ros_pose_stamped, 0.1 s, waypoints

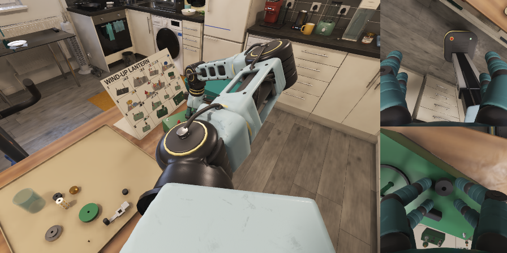R 107 -682 97, 0 0 -100, 29 96 0, 32, tips 19 -24 131, 19 24 131, -19 24 131, -19 -24 131. L 328 226 345, 0 0 -100, 0 -100 0, 112, tips 19 66 131, 19 -66 131, -19 -66 131, -19 66 131. Base. Head -83 44. Camera 61 -83 624, 9 -71 -69, -99 -12 0
right_pose: {position: {x: 0.1068, y: -0.6818, z: 0.0970}, orientation: {x: -0.147, y: -0.989, z: -0.002, w: 0.002}}
right_gripper: {position: 0.0320}
right_thumb: {thumb_x: 0.0189, thumb_y: -0.0244, thumb_z: 0.1307}
right_index: {index_x: 0.0186, index_y: 0.0238, index_z: 0.1311}
right_middle: {middle_x: -0.0186, middle_y: 0.0235, middle_z: 0.1310}
right_ring: {ring_x: -0.0186, ring_y: -0.0236, ring_z: 0.1308}
left_pose: {position: {x: 0.3283, y: 0.2261, z: 0.3445}, orientation: {x: -1.000, y: 0.000, z: 0.000, w: 0.000}}
left_gripper: {position: 0.1117}
left_thumb: {thumb_x: 0.0186, thumb_y: 0.0661, thumb_z: 0.1310}
left_index: {index_x: 0.0186, index_y: -0.0661, index_z: 0.1310}
left_middle: {middle_x: -0.0186, middle_y: -0.0661, middle_z: 0.1310}
left_ring: {ring_x: -0.0186, ring_y: 0.0661, ring_z: 0.1310}
base: {forward: 0.0000, left: 0.0000, turn_left: 0.000}
head: {pan: -1.450, tilt: 0.767}

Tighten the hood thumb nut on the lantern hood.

right_pose: {position: {x: 0.1035, y: -0.6698, z: 0.0973}, orientation: {x: 0.404, y: -0.915, z: -0.001, w: 0.001}}
right_gripper: {position: 0.0325}
right_thumb: {thumb_x: 0.0189, thumb_y: -0.0252, thumb_z: 0.1307}
right_index: {index_x: 0.0186, index_y: 0.0244, index_z: 0.1304}
right_middle: {middle_x: -0.0186, middle_y: 0.0240, middle_z: 0.1310}
right_ring: {ring_x: -0.0186, ring_y: -0.0229, ring_z: 0.1304}
left_pose: {position: {x: 0.3280, y: 0.2263, z: 0.3446}, orientation: {x: -1.000, y: 0.000, z: 0.000, w: 0.000}}
base: {forward: 0.0000, left: 0.0000, turn_left: -0.001}
head: {pan: -1.448, tilt: 0.766}
